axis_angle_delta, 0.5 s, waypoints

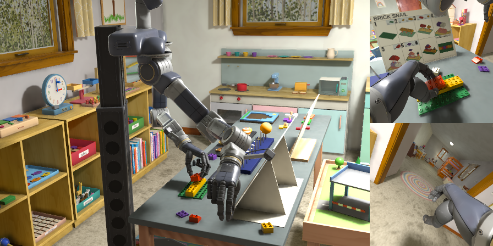R 280 -796 913, -12 -39 -91, -33 -85 41, 46, tips 15 16 124, 24 78 126, 7 77 125, -10 40 66, -22 39 60. L 228 -231 795, -2 -56 -83, -90 37 -22, 26, tips 16 -26 124, 23 -67 125, 7 -66 125, -10 -43 56, -22 -42 51. Base. Camera 158 -1810 1444, 2 96 -27, 100 -2 -3

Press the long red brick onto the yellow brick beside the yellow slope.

right position: 0.0 0.0 0.0; gripper: 4.7; thumb: 0.0 0.0 0.0; index: 0.0 0.0 0.0; middle: 0.0 0.0 0.0; ring: 0.0 0.0 0.0; little: 0.1 0.0 -0.1
left position: 0.3 -0.7 -0.6; rotation: 0.91 0.42 0.00 11.4; gripper: 1.1; thumb: 0.4 -3.8 -1.6; index: -0.2 1.9 -0.6; middle: -0.2 1.8 -0.8; ring: 0.0 0.0 0.0; little: 0.1 0.1 0.1
base: 0.0 0.0 0.0
